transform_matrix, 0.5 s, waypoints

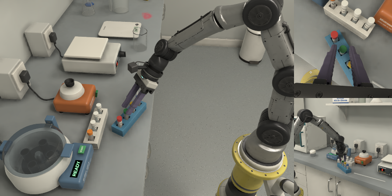R 457 -76 78, 50 29 -81, 50 -87 0, 27. Camera 336 517 693, 7 -72 -69, -100 -9 0
matrix: 0.704 0.499 0.505 0.457 0.405 -0.866 0.291 -0.076 0.583 0.000 -0.813 0.078; gripper: 0.027

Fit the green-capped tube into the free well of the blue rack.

matrix: 0.703 0.499 0.507 0.430 0.406 -0.866 0.291 -0.091 0.584 0.001 -0.812 0.156; gripper: 0.080
